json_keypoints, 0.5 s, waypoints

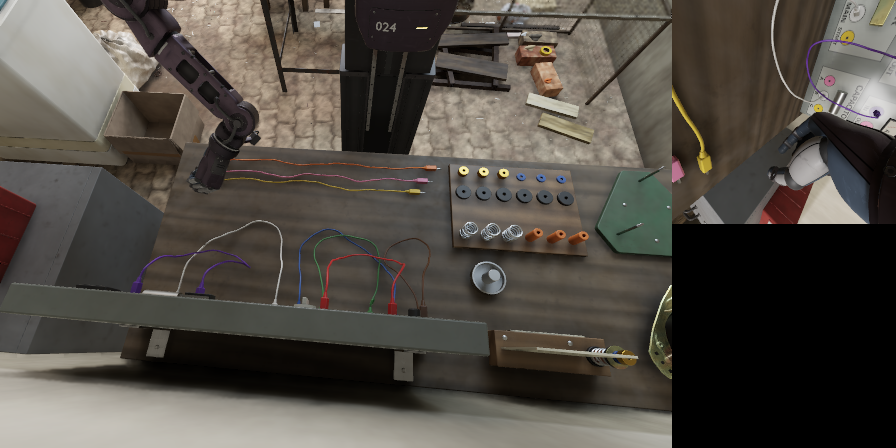R 317 -442 90, -2 -86 -51, 96 13 -26, 11, tips 12 23 104, 13 56 106, 6 37 62, -8 34 55, -18 33 50. Base. Camera 651 -64 739, -36 -6 -93, -9 100 -3
{"arm": {"points": [320.2, -339.3, 151.2, 302.5, -444.4, 93.8, 332.4, -440.3, 85.6], "thumb": [12.3, 22.6, 104.5], "index": [12.9, 56.1, 105.6], "middle": [5.6, 37.1, 62.2], "ring": [-8.2, 34.0, 55.2], "little": [-17.7, 32.9, 50.0]}, "base": [0.0, 0.0, 0.000]}

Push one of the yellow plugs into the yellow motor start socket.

{"arm": {"points": [282.0, -362.2, 116.5, 254.5, -455.7, 44.8, 285.6, -456.5, 40.7], "index": [12.8, 56.1, 105.6], "middle": [5.5, 37.1, 62.3], "ring": [-8.2, 34.0, 55.3], "little": [-17.5, 33.1, 50.0]}, "base": [0.1, 0.0, 0.001]}
